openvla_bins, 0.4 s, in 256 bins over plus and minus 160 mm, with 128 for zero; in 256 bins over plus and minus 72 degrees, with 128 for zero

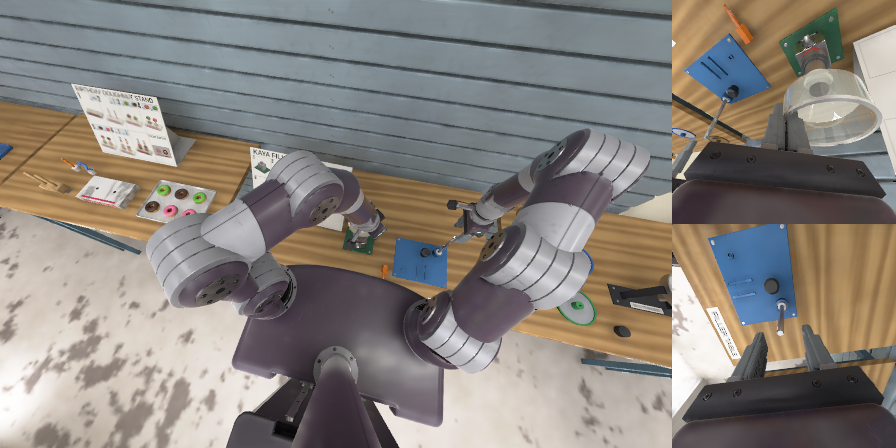R 432 30 783, 0 44 90, 21 -87 44, 50. L 137 17 782, 32 19 93, -61 -70 36, 7. Base. Camera 1688, 0 -45 -90

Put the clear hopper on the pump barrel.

128 128 128 128 128 128 135 128 131 132 128 128 128 1 128 128 128
